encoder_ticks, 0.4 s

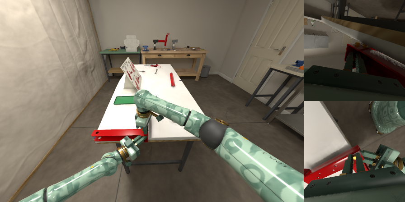R joints 81 -3 -72 62 107 -123 30, 537 34 81, -2 -3 -100, -96 28 1, 11. L joints 31 35 -59 96 53 14 -21, 531 44 42, 69 -72 2, 72 69 -4, 10. Torso joints 280. Base. Head 0 35. Camera 178 0 532, 82 0 -57, 0 -100 0
2968,2014,1230,2759,3267,644,2386,11,2406,2441,1382,3140,2657,2204,1806,10,280,0,0,2048,2049,2447

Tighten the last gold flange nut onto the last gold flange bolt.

2997,2016,1177,2756,3295,689,2960,0,2407,2440,1382,3140,2658,2202,1807,0,280,0,0,2048,2049,2447
